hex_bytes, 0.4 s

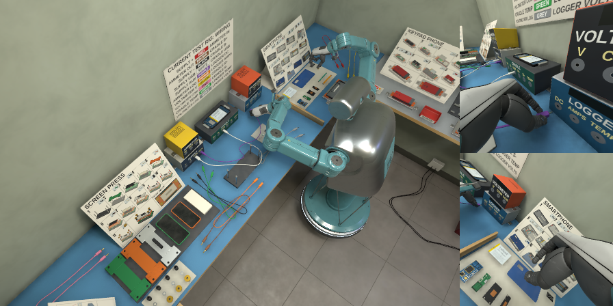R 477 1253 1378, -2 100 -3, -83 0 56, 11, tips 15 28 124, 15 65 125, 6 44 75. L 123 1439 1193, -33 77 55, 86 0 51, 1, tips 16 -34 124, 16 -56 126, 6 -44 64. Base. Camera 1474, -1 85 53, 100 1 0

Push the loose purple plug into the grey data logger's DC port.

800800800800800800E1980080080080080080080080080085B8837EA9EE8025A0FFF800800800800800800800800800800800800
